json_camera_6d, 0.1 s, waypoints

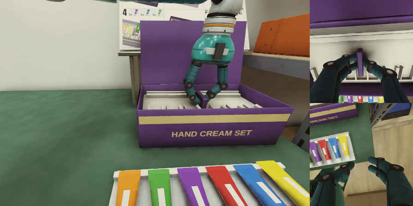R 276 25 99, 0 90 43, 100 4 -7, 32, tips 0 -25 146, 12 24 147, -12 24 147. L 123 -13 333, -5 90 44, 100 8 -4, 6, tips 0 10 145, 12 -14 145, -12 -12 146. Base. Head 23 25. Camera 214, 0 -91 -42
{"right": {"position": [0.276, 0.025, 0.099], "rotation": [0.076, -0.433, 0.898, 0.997, 0.036, -0.066], "gripper": 0.032, "thumb": [0.000, -0.025, 0.146], "index": [0.012, 0.024, 0.147], "middle": [-0.012, 0.024, 0.147]}, "left": {"position": [0.123, -0.013, 0.333], "rotation": [0.069, -0.434, 0.898, 0.996, 0.075, -0.041], "gripper": 0.006, "thumb": [0.000, 0.010, 0.145], "index": [0.012, -0.014, 0.145], "middle": [-0.012, -0.012, 0.146]}, "base": [0.000, 0.000, 0.000], "head": [0.397, 0.438]}

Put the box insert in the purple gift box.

{"right": {"position": [0.276, 0.024, 0.100], "rotation": [0.076, -0.433, 0.898, 0.997, 0.036, -0.066], "gripper": 0.031, "thumb": [0.000, -0.025, 0.146], "index": [0.012, 0.024, 0.146], "middle": [-0.012, 0.024, 0.146]}, "left": {"position": [0.123, -0.010, 0.334], "rotation": [0.065, -0.437, 0.897, 0.997, 0.074, -0.036], "gripper": 0.000, "thumb": [0.000, -0.012, 0.133], "index": [0.012, 0.004, 0.137], "middle": [-0.012, 0.011, 0.134]}, "base": [-0.001, 0.000, 0.000], "head": [0.414, 0.423]}
